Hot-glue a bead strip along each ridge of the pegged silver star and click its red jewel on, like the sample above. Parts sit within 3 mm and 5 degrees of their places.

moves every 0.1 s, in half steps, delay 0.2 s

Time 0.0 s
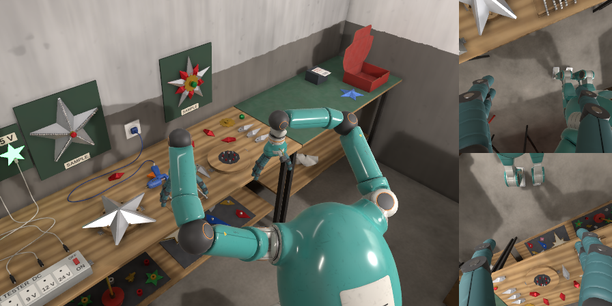C538 R548732527500600500406500466126t500425646i512574647m488574647e615693552 L468722479500600500593500535126t500575645i512426647m488426647e484691412

hold
B501501501
B503505504
B507509509
B511514513
B514519517
B516523520
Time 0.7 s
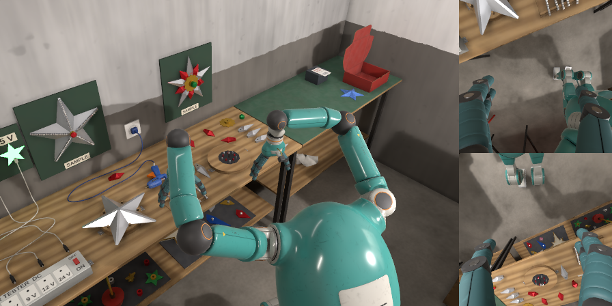C538 R546732527500600500406500465126t500425646i512574647m488574647e612693553 L466722479500600500593500536126t500575645i512426647m488426647e482691411

B519526523
B521529526
B523532529
B525534531
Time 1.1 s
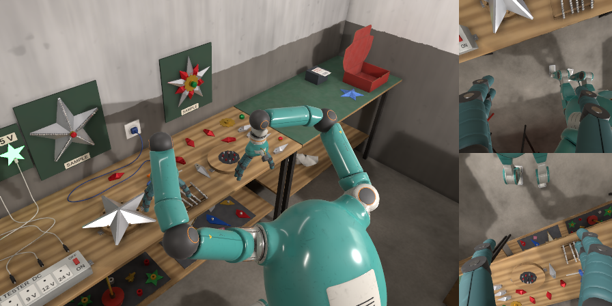C538 R528732527500600500409500459126t500425646i512574647m488574647e593693557 L452722473500600500591500542126t500575645i512426647m488426647e472691407

B526536532
B526537533
B527538534
B527538534
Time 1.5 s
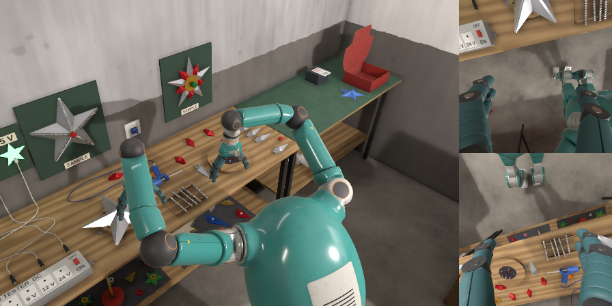C538 R503732525500600500413500451126t500425646i512574647m488574647e565693561 L432722465500600500586500551126t500575645i512426647m488426647e459691401

B526537533
B525535532
B524533530
B522530527
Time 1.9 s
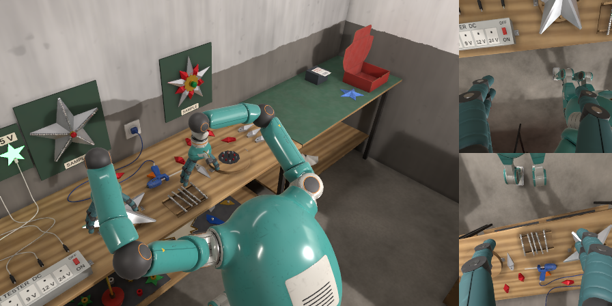C538 R475732520500600500419500442126t500425646i512574647m488574647e534693562 L411722453500600500581500559126t500575645i512426647m488426647e445691391

B520528525
B518525522
B515521519
B512516515
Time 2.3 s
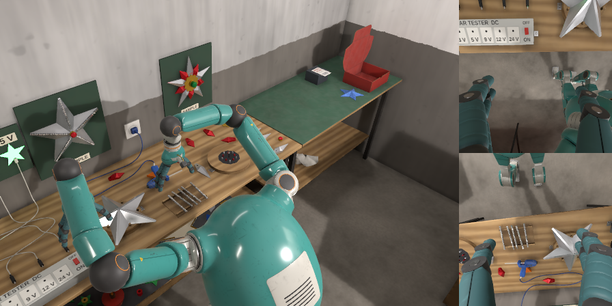C538 R453732514500600500424500435126t500425646i512574647m488574647e507693561 L395722441500600500575500566126t500575645i512426647m488426647e433691383

B509511511
B505507506
hold
hold
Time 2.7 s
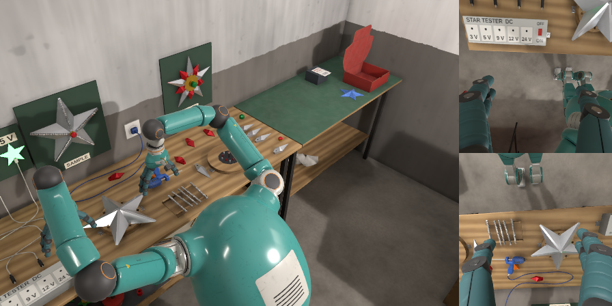C538 R441732509500600500427500431126t500425646i512574647m488574647e493693559 L386722434500600500572500570126t500575645i512426647m488426647e428691378

hold
hold
hold
hold
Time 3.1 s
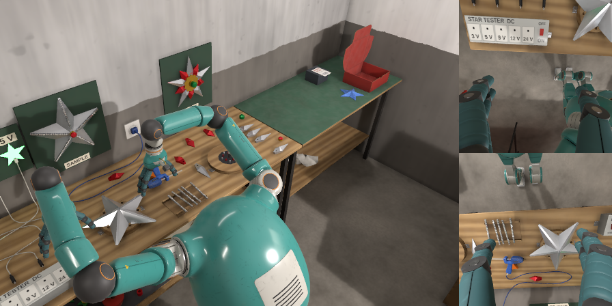C538 R440732509500600500427500431126t500425646i512574647m488574647e492693559 L386722433500600500572500570126t500575645i512426647m488426647e427691377

hold
R492504528t500504500i500496500m500496500 Lt500496500i500504500m500504500
R482510560t500512500i500488500m500488500 Lt500488500i500512500m500512500
R473516591 Lt500488500i500512500m500512500
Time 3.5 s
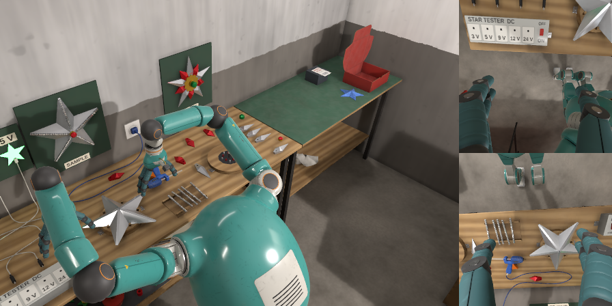C538 R440732509500600500427500431126t500425646i512574647m488574647e492693559 L386722433500600500572500570126t500575645i512426647m488426647e427691377

R467520615t500510499i500490499m500490499e517528538 Lt500490500i500511500m500511500
R463522626t500507499i500490499m500490499e517528535 Lt500493500i500511500m500511500
R461520627t500506500i500496500m500496500e512530529 Lt500494500i500511500m500511500
R462522625t500506500i500495500m500495500e503530521 Lt500495500i500511500m500511500
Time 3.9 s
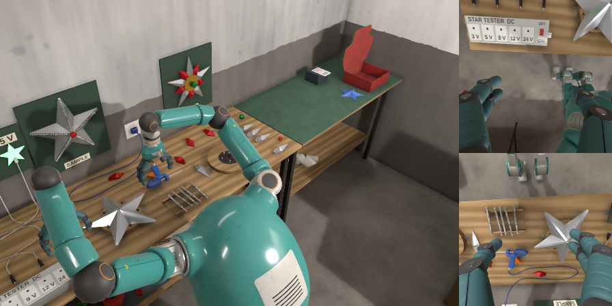C538 R435735527500600500427500431107t500437646i512561647m488561647e494699566 L386722433500600500572500570106t500563646i512439647m488439647e427691377

R463522626t500499501i500495501m500495501e496526514 Lt500494500i500511500m500511500
R463522626t500512502i500484501m500484501e488524505 Lt500493500i500511500m500511500
R462524625t500502500i500499500m500499500e478524495 Lt500492500i500511500m500511500
R465536616t500508500i500495500m500495500e469530492 Lt500491500i500512500m500512500
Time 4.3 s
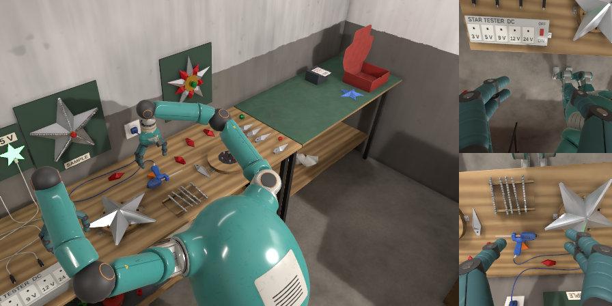C538 R426740555500600499427500431094t500443646i512554647m488554647e495705571 L386722433500600500572500570087t500556646i512452647m488452647e427691377

R469550603t500497498i500506499m500506499e467534489 Lt500491500i500511500m500511500
R474564577e472538492 Lt500491500i500505500m500505500
R480570554t500497499e482538500 Lt500492500i500504500m500504500
R484576540e488538505 Lt500489500
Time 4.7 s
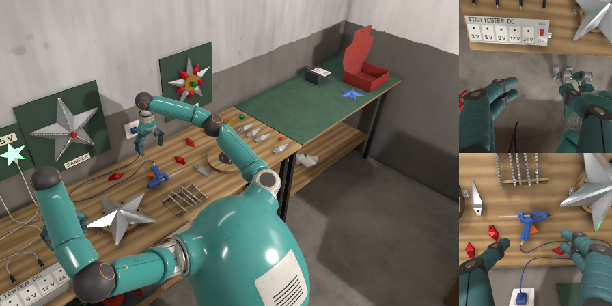C538 R419748581500600499427500431082t500449646i512548647m488548647e489712569 L386722433500600500572500570063t500546646i512465647m488465647e427691377

R489582533 Lt500496499i500506499m500506499
R490584532i500501500m500501500 Lt500484496i500514496m500514496
R491578529 Lt500496499i500502499m500502499
R493564522 Li500496501m500496501
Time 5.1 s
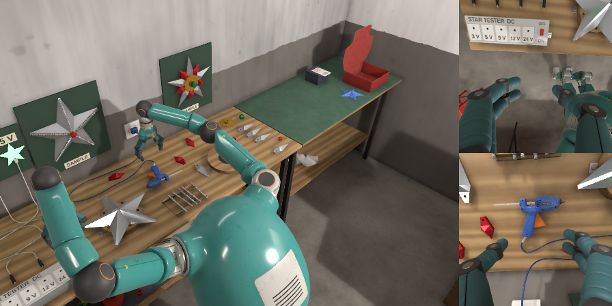C538 R416765591500600499427500431089t500446645i512552646m488552646e486721570 L386722433500600500572500570049t500535646i512469647m488469647e427691377

R495546515
R497522508 Lt500502501i500496501m500496501
hold
hold
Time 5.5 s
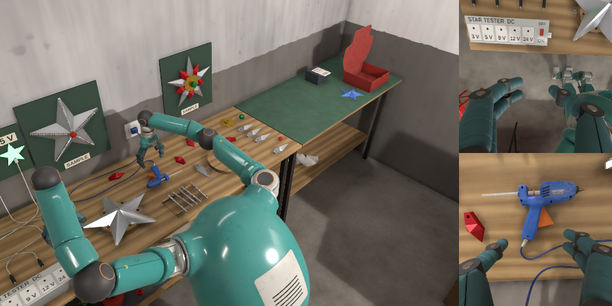C538 R414779597500600499427500431089t500447645i512553647m488553647e483729570 L386722433500600500572500570042t500530645i512471646m488471646e427691377

R500500500
hold
L498502501
L495504504
L492508506503498500500e486510496
L488510510507498499500e476520494
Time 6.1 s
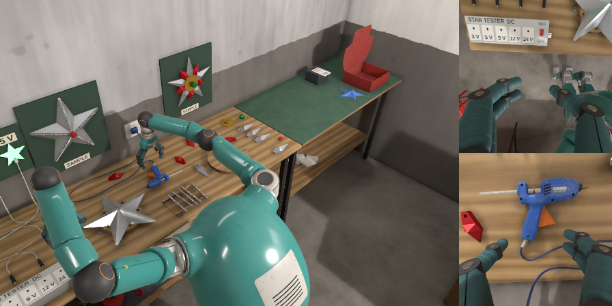C538 R414780597500600500427500431089t500447645i512553647m488553647e483729570 L386722433500600500572500570044t500531645i512470647m488470647e427691377

L483514514507498499500e471524496
L480518520507496499500e466526497
L478522527510494499500e459530498
L475524535513496500500e453536501
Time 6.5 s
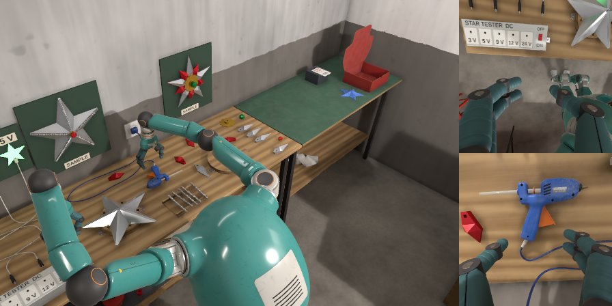C538 R414780597500600500427500431089t500447645i512553647m488553647e483730570 L383725436501600504570497571044t500531645i512470647m488470647e422695377

L475526542513496500500e448540507
L476528552514496498500e442544515
L477526562514496498500e439546521
L480524569514496498500e437546530
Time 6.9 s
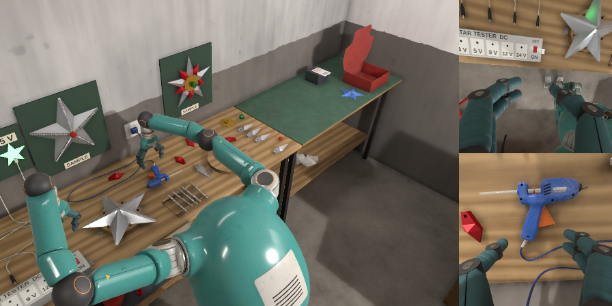C538 R414780597500600500427500431089t500447645i512553647m488553647e483729570 L377730445501599513568489573044t500531645i512470647m488470647e412702377

L485522581516496497500e436546539
L493520593516498497500e435544550
L500516602516498497500e438544560
L511514609517498496500e441540569
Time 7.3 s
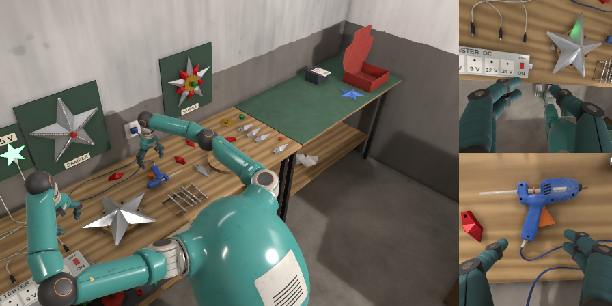C538 R414780597500600500427500431089t500447645i512553647m488553647e483730570 L374735459502597523566481573044t500531645i512470647m488470647e398713384

L522512615515500493500e447532579
L536512619511504491500e452524591
L550512620508506491500e460518597
L562516616502506487500e469510603
